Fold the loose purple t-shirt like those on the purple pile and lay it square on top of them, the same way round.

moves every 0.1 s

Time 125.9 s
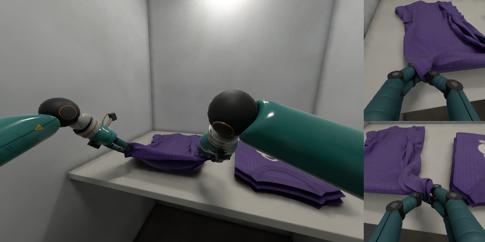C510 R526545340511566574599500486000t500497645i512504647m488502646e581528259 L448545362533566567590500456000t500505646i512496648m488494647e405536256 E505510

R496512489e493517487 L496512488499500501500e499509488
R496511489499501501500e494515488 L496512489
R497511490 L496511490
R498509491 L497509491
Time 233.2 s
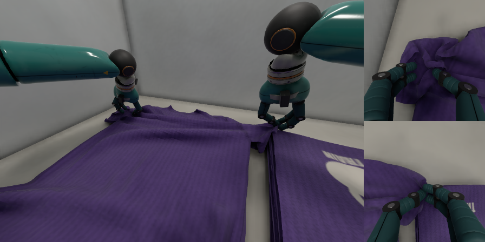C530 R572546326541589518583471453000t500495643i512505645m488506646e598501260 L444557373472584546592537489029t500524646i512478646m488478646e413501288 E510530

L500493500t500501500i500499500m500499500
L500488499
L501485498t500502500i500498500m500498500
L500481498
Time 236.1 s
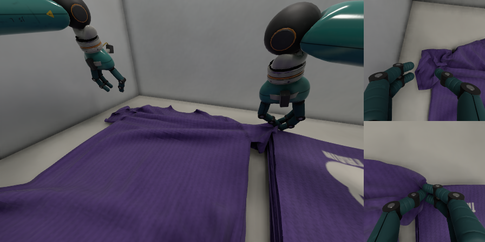C530 R572546326541589518583471453000t500495643i512505645m488506646e598501260 L435532374499591542597511479038t500528646i512473646m488473647e397490285 E510530

L492518507496500500500
L493518507496500500500
L494518506497501500500
L495517504497501500500
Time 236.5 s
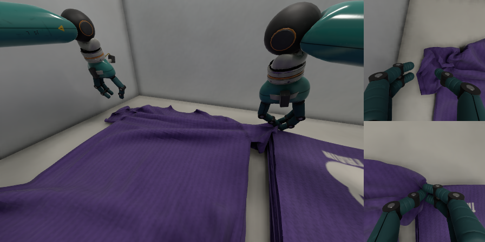C530 R572546326541589518583471453000t500495643i512505645m488506646e598501260 L432540376500593537597510477038t500528646i512473646m488473647e401491286 E510530

L496518503497500500500
L498519502497500500500
L499519501497500500500
L499518501
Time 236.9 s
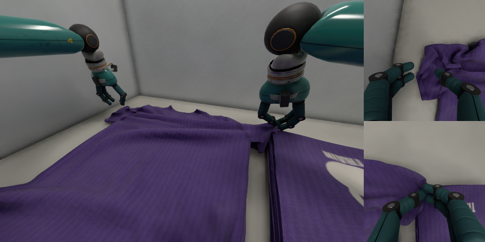C530 R572546326541589518583471453000t500495643i512505645m488506646e598501260 L431548377500595533597508477038t500528646i512473646m488473647e405493288 E510530

L500518500
L499516499
L500512500
L500508500
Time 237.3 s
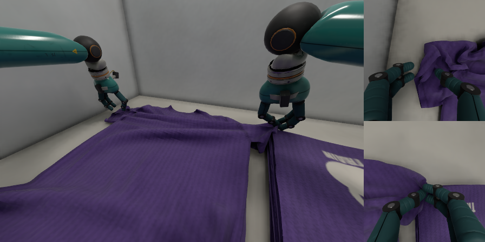C530 R572546326541589518583471453000t500495643i512505645m488506646e598501260 L431554377500595533597508477038t500528646i512473646m488473647e406496287 E510530

hold
L500501500
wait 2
L500501500
L500504500
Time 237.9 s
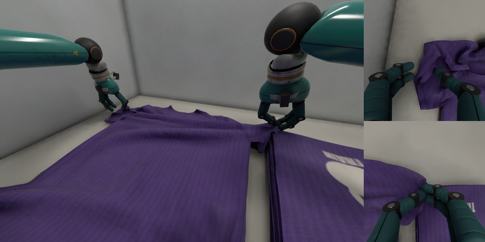C530 R572546326541589518583471453000t500495643i512505645m488506646e598501260 L431555377500594533597508477038t500528646i512473646m488473647e406496287 E510530

L500506499
L500506499
L500504500
L500504500
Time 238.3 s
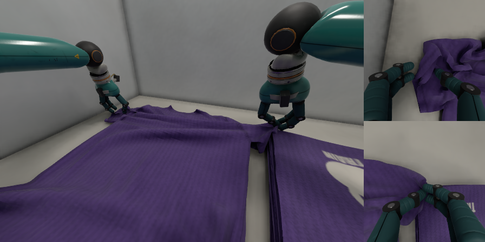C530 R572546326541589518583471453000t500495643i512505645m488506646e598501260 L431557377500595533597508477038t500528646i512473646m488473647e407497287 E510530

L500503500
L500503500
L500503500
L500503500
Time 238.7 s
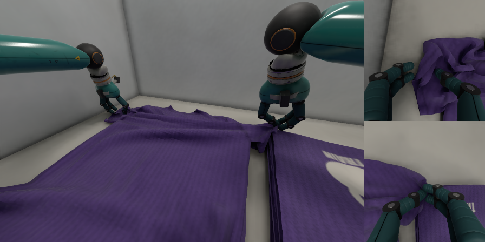C530 R572546326541589518583471453000t500495643i512505645m488506646e598501260 L431559377500594533597508477038t500528646i512473646m488473647e407498287 E510530

L500503500
L500504500
L500500500t500501500
hold
hold
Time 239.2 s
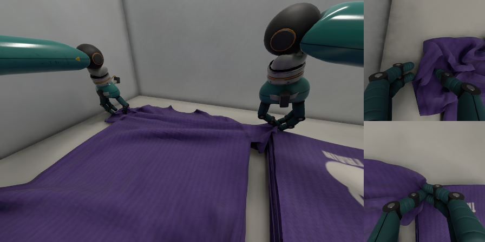C530 R572546326541589518583471453000t500495643i512505645m488506646e598501260 L431559377500595533597508477038t500528645i512473646m488473647e407498287 E510530

hold
Lt500501500
hold
Lt500499500i500502500m500501500
Lt500493499i500505499m500506499
Lt500485496i500511498m500512497
Lt500479493i500516496m500517495
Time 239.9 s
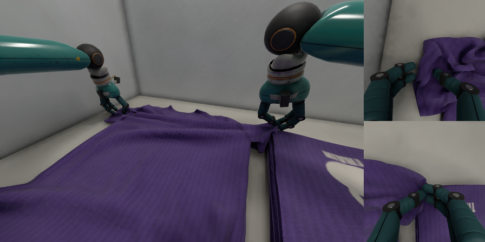C530 R572546326541589518583471453000t500495643i512505645m488506646e598501260 L431559377500595533597508477027t500522644i512477646m488478646e407498287 E510530

Lt500485495i500512497m500512497
Lt500495499i500506499m500506499
Lt500501502i500501501m500501501
Lt500504503i500498502m500498502
Lt500508504i500494503m500494503
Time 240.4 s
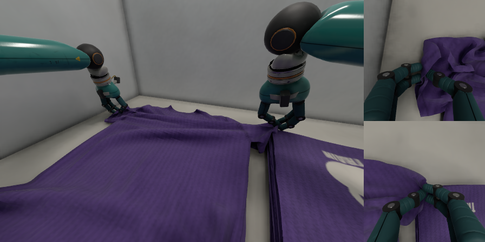C530 R572546326541589518583471453000t500495643i512505645m488506646e598501260 L431559377500595533597508477006t500511642i512487644m488488644e407498287 E510530

Lt500511504i500492503m500491503
Lt500510503i500493502m500492502
hold
Li500498500
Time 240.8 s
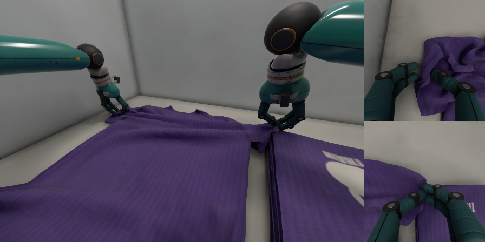C530 R572546326541589518583471453000t500495643i512505645m488506646e598501260 L431559377500594533597508477025t500522645i512480647m488480647e407498287 E510530

hold
Lt500500501i500501500m500501500
Lt500496499i500504499m500504499
Lt500497500i500503500m500503500
Lt500494498i500505499m500504499
Lt500485494i500511496m500511496
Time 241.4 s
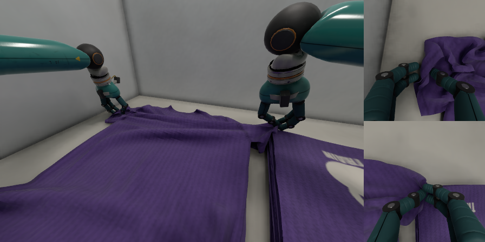C530 R572546326541589518583471453000t500495643i512505645m488506646e598501260 L431559377500595533597508477019t500518645i512483646m488482646e407498287 E510530

Lt500498500i500502500m500502500
Lt500494499i500505499m500505499
Lt500494498i500506498m500506498
Lt500491497m500507498
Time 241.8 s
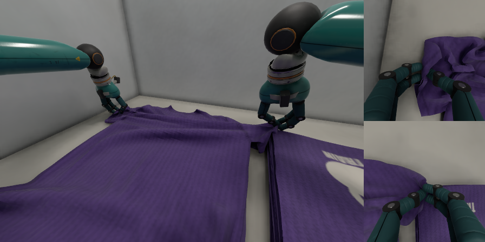C530 R572546326541589518583471453000t500495643i512505645m488506646e598501260 L431559377500595533597508477003t500510643i512489645m488489644e407498287 E510530

Lt500495498i500505499
Lt500497499m500503500
Lt500492497i500508498m500507498
Lt500489495i500510496m500509497
Lt500480489i500517492m500516493
Lt500479487i500518491m500517491
Lt500478486i500519490m500518491
Lt500478486
Lm500518491
hold
Li500520490
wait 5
L500499500
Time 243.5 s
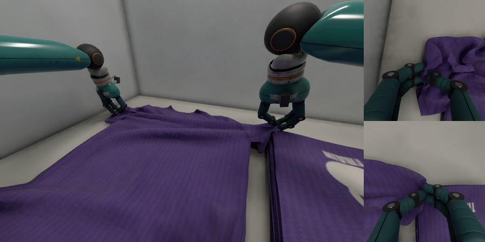C530 R572546326541589518583471453000t500495643i512505645m488506646e598501260 L431559377500595533597508477000t500505642i512493644m488494644e407498287 E510530

L500497500
L500495501
R500500501 L499493502
L498492502
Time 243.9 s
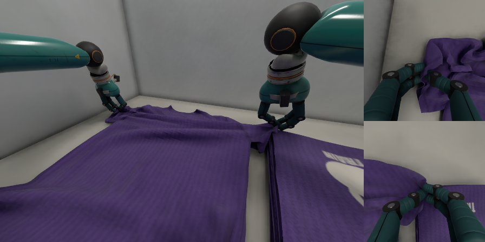C530 R572546326541589518583471453000t500495643i512505645m488506646e598501260 L431557378500595533597508477000t500505642i512493644m488494644e407497288 E510530

R500500501 L498492502
R500500501 L498492502
L497492502
R500500501 L497492502500500502500
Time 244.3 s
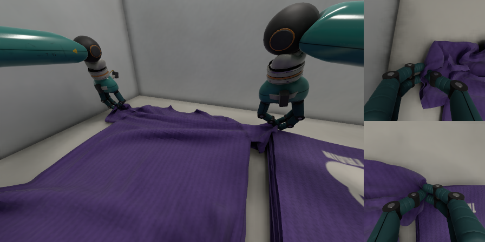C530 R572546326541589518583471453000t500495643i512505645m488506646e598501261 L430553379500594533597508477000t500505642i512493644m488494644e407495288 E510530

L497493502501499503500
L496494502502499504500
L496495502502498505500
R500500501 L495495503502498506500
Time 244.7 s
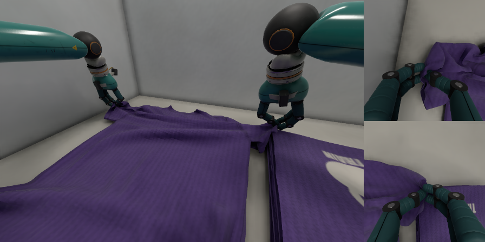C530 R572546326541589518583471453000t500495643i512505645m488506646e598501261 L428550379493594535597515479000t500505642i512493644m488494644e406494288 E510530

R501500501 L495495504502498506500
R501500501 L494495504502498506500
L494495503502498505500
R500500501 L493497503502498505500
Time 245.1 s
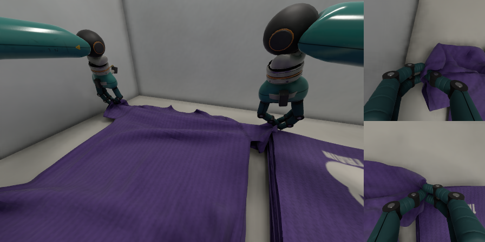C530 R572546327541589518583471453000t500495643i512505645m488506646e598500261 L425548381485592537596523482000t500505642i512493644m488494644e407492289 E510530

L493498503502499505500
L496498502501499504500
L497498502501499502500
Lt500477486
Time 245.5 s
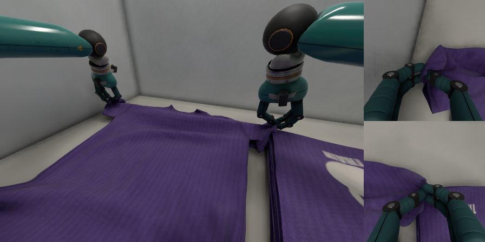C530 R572546327541589518583471453000t500495643i512505645m488506646e598500261 L423547382479590539595529485000t500505642i512493644m488494644e408492290 E510530

hold
hold
Lm500519490
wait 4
R499498501
R497496501501499501500 L501499500
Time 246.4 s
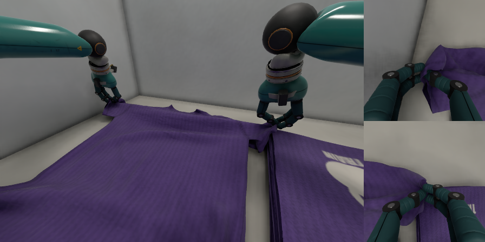C530 R572545327541589518584471453000t500495643i512505645m488506646e597500261 L423547382479590539595529485000t500505642i512493645m488494644e407492290 E510530

R494493501501498502500 L502498499
R492491501501497502500 L502497499
R490489503502496502500 L502497499
R489489503502496502500 L503496499
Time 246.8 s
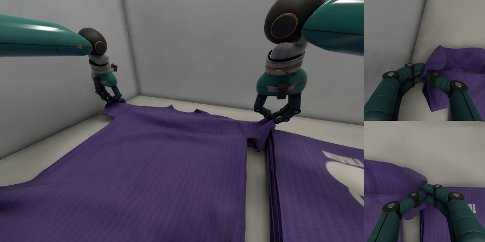C530 R568541328537590522587475457000t500495643i512505645m488506646e597499261 L424546382479590539595529485000t500505642i512493645m488494644e407492290 E510530

R488489503502496503500 L503496499
R488488503502496503500 L503497499
R488489503502496503500 L503497499
R487490503502497503500 L503497499
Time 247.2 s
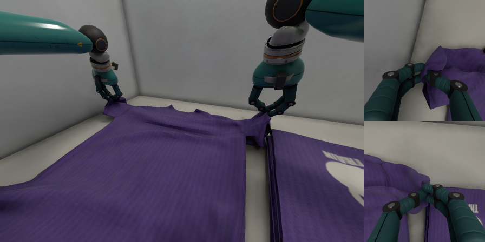C530 R563537330532591527590480461000t500495643i512505645m488507646e597498262 L425545381479590539595529485000t500505642i512493645m488494644e407491290 E510530

R487491504502497503500 L503497499
R487491504502496503500 L502498499
R486492504501496502500 L502498499
R486493503501497501500 L502498499
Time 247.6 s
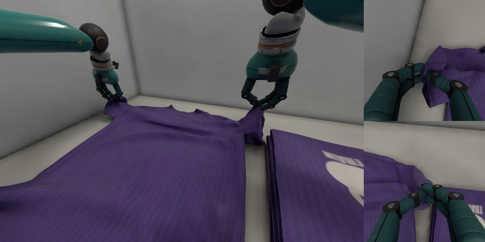C530 R557533331527591531592484465000t500495643i512505645m488507646e595497264 L426544381479590539595529485000t500505642i512493645m488494644e407491290 E510530

R486493504501497501500e494494505 L502498499
R486493504501497501500e494494506 L503498499
R485493504501498501500e493496506 L503498499
R485494504501498502500e492498505 L502499499
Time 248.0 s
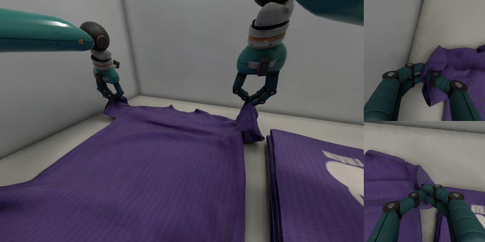C530 R550530333524591533594486469000t500495643i512505645m488507646e591495267 L427543380479590539595529485000t500505642i512493645m488494644e407490290 E510530

R485492505502497501500 L502497500
R485493505502497501500 L502498500
R484496504501497501500 L502501499
R485494505501497501500 L502499499
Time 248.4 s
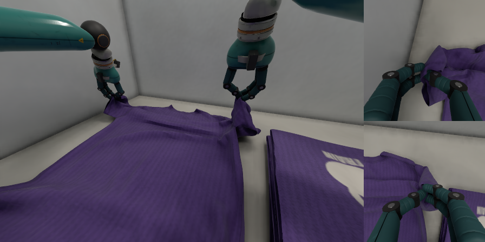C530 R543527335521591536595488473000t500495643i512505645m488507646e587494269 L428542380479590539595529485000t500505642i512493645m488494644e407490290 E510530

R484494505501497501500 L502498499
R484495505501498502500 L502498499
R485497505501498502500 L502499500
R485497505502497501500 L502499500
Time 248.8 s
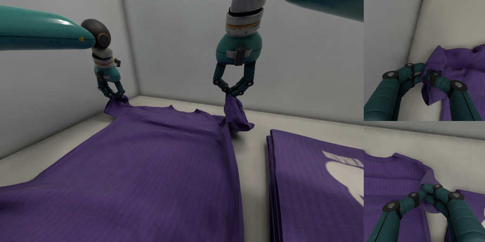C530 R537526338518591538597491476000t500495643i512505645m488507646e583493271 L429542380479590539595529485000t500505642i512493645m488494644e407490290 E510530

R485498505502497501500 L502499499
R485499505501497501500
R485500505501497501500 L501499500500501499500
R484501505e490496504 L501499500500501498500
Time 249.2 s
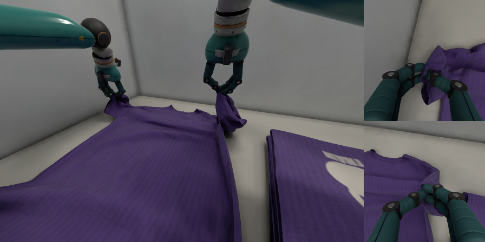C530 R530525340515590540598493480000t500495643i512505645m488507646e579493272 L430541380480590539595528484000t500505642i512493645m488494644e407490290 E510530

R484502505501498500500 L501499499499501497500
R484503506501497500500 L501499499499502497500
R485504505501497501500 L502499499499502498500
R485504505501497501500 L502499500499501498500
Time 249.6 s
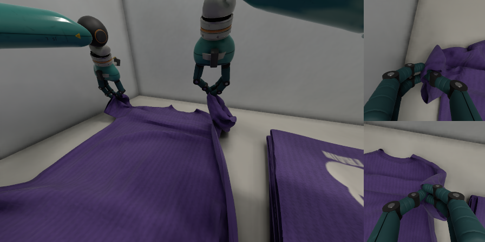C530 R523527342513590542598493483000t500495643i512505645m488507646e574492274 L431541379484591538595524481000t500505642i512493645m488494644e406490290 E510530

R485505506501497501500 L502498500500501497500
R485506506501497500500 L502499500500502497500
R484507505502498500500 L501500499499502497500
R484507505502498501500 L501499499499501497500
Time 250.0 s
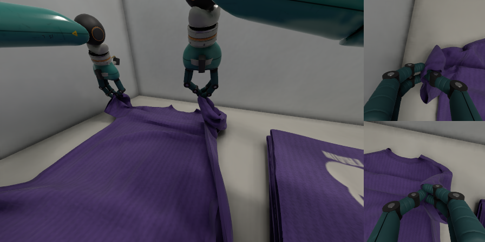C530 R516529345511589544599494487000t500495643i512505645m488507646e568493275 L431541379489592538596520479000t500505642i512493645m488494644e405490289 E510530

R485507506501497501500 L501499500500501497500
R486507506501497500500 L501499500500502498500
R486508505501497500500 L500499500499502498500
R486508505501497501500 L500499500499501497500
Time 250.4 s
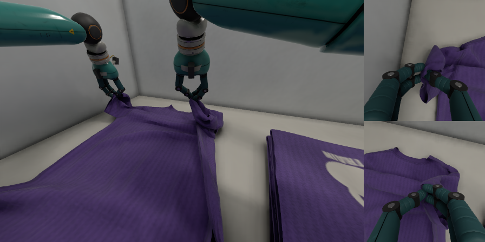C530 R510533347509588546599495491000t500495643i512505645m488507646e563494275 L432540379493593537596516477000t500505642i512493645m488494644e405490289 E510530

R487508505 L500500500499501497500
R488508504501498501500e491499501 L500500500500501498500
R487509504501498500500e491499501 L500500500500501499500
R488509504501498500500
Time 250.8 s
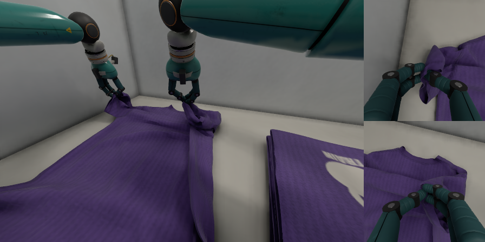C530 R504537349507588547600495494000t500495643i512505645m488507646e559494275 L432540379496593537596514475000t500505642i512493645m488494644e404490288 E510530

R488510504
R488509505501499500500
R489510504501499500500
R489512503501498500500
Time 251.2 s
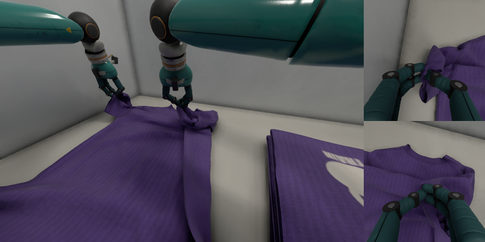C530 R500541351506588548600495496000t500495643i512505645m488507646e553495275 L432540379496593537596514475000t500505642i512493645m488494644e404490289 E510530

R489513504
R489513504501499500500
R490512504
R491514503501498500500
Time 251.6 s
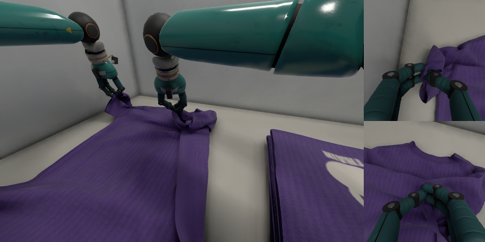C530 R495547353505587549600495497000t500495643i512505645m488507646e548496274 L432540379496593537596514475000t500505642i512493645m488494644e404490289 E510530

R490514503
R491514504501499501500
R491513503501499501500
R493512502
